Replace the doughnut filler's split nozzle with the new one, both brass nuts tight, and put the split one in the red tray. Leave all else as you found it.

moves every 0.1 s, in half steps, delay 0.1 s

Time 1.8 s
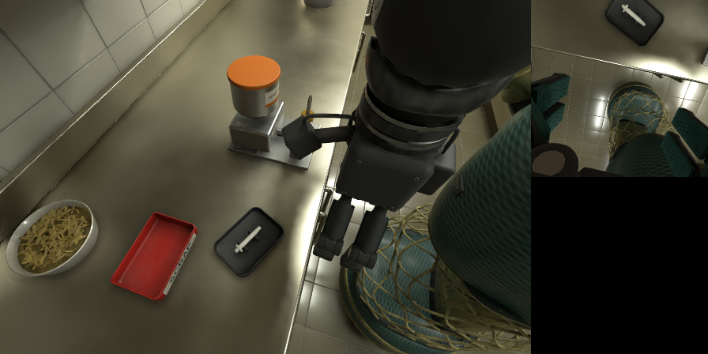C556 R523572284500600500540500592112e558526398

hold
R500500506500506500500
R500502517500514500491
R503504539500528500500
R503508563500544500490
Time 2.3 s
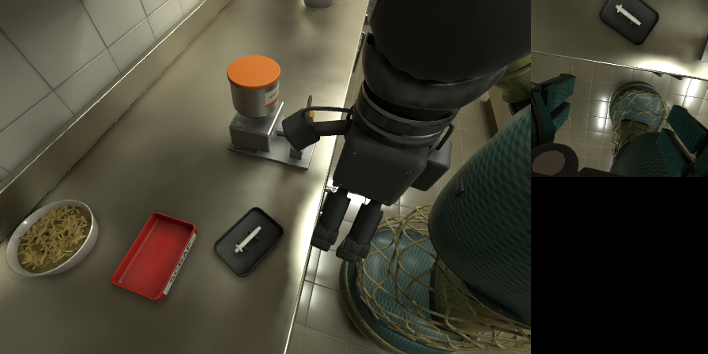C556 R523573286500600500547500588103e559526400

R504508584500558500500
R503512599500570500491
R505512606500576500500
R506512608500578500492
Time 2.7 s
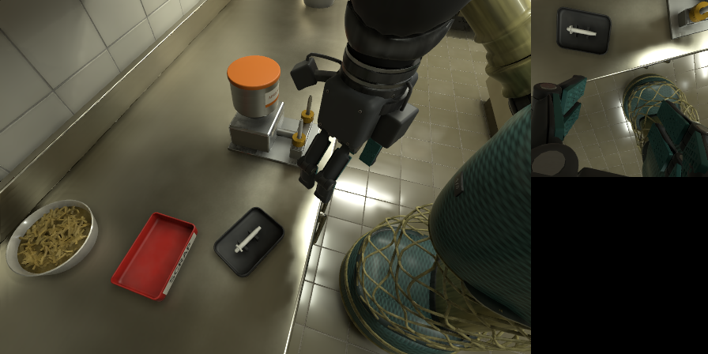C556 R524576305500600500582500558085e568522414

R504512608500578500500
R504512608501578498493
R504512608501578498500
R503512610500578500494
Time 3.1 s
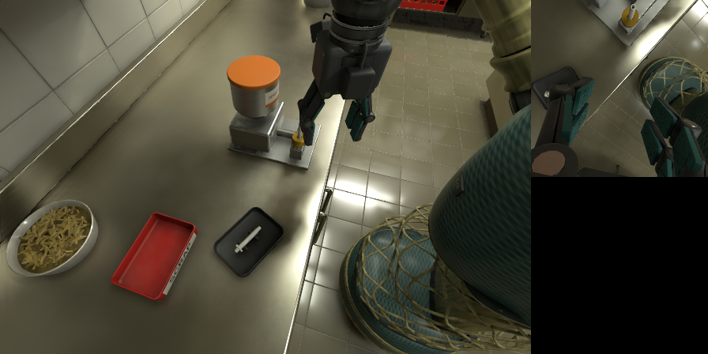C556 R525578329500600500600500502070e583518432

R504512608500578500500
R504512608502580501500
R504512608503580499500
R504512608500578500500
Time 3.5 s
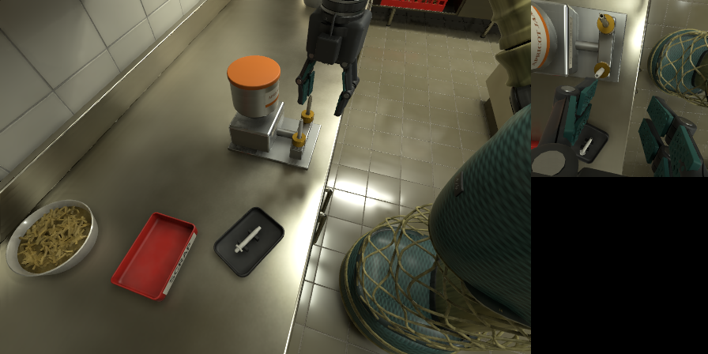C556 R526581353500600500584500445063e600515445

R504512601500572500500
R503510588502564501497
R502512565503548499500
R502518543503534499500
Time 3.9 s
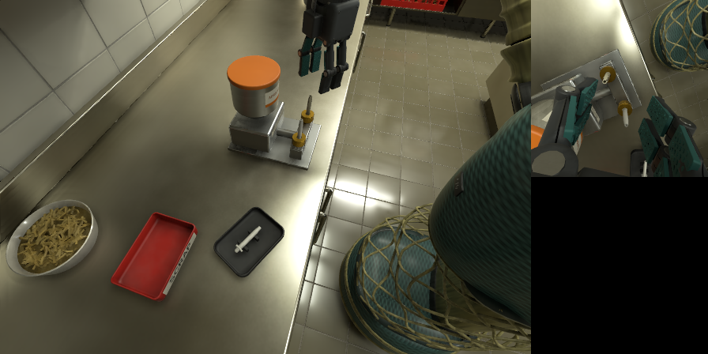C556 R527584374500600499545499411060e615515454

R499526525502520501500
R500528513502508501500
R501520504
R498508499500500500500
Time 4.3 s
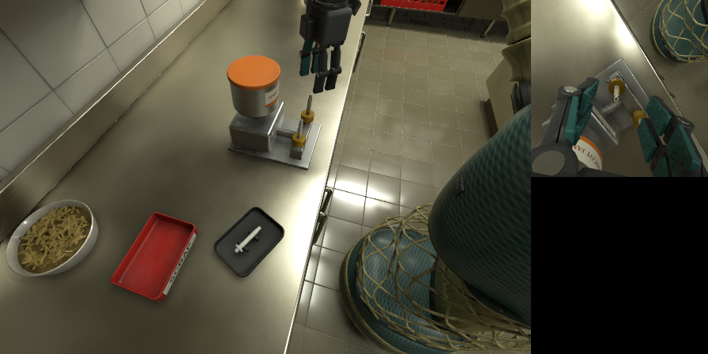C556 R528590379500600500534500406060e618516456

R499502497
R501500498
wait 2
R496514499500500500496
R492532499500500500490
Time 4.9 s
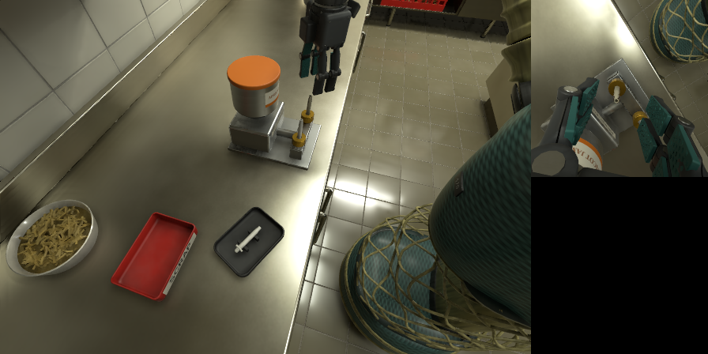C556 R528590379500600500534500406060e618516456

R490560499
R492580499500500500496
R496586499
R498580499
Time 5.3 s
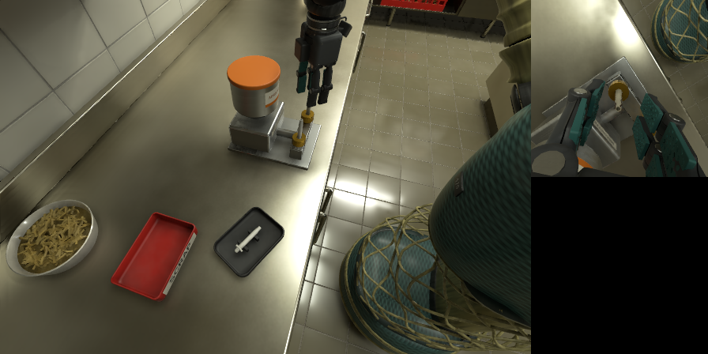C556 R526602379500600500534500406046e614519457

R500560500
R500538500
R500518500
R501506498
